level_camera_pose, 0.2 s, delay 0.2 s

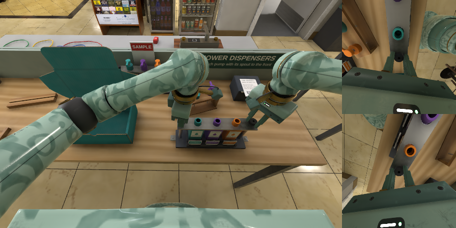R 282 411 258, 0 100 -1, -61 1 79, 22. L 38 411 261, 0 100 0, -26 0 -97, 24. Base. Head 0 55. Camera 1353, 0 82 57, 100 0 0
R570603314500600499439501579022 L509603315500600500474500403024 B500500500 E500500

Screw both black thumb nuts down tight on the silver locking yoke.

R570603314500600499439501579034 L509603315500600500474500403035
